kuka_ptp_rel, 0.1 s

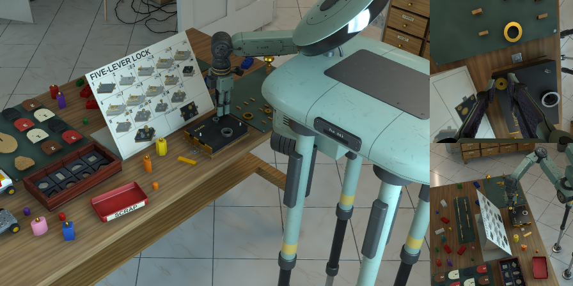R joints 77 109 -81 122 -70 87 150, 612 -86 868, 0 0 -100, -97 25 0, 23. Torso joints 582. Base. Camera -488 1015 1960, 56 -54 -63, -70 -71 0

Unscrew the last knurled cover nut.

PTP_REL {A1 -0.42, A2 -1.79, A3 0.88, A4 -0.06, A5 -0.98, A6 1.72, A7 -10.48}
GRIP(13.7)
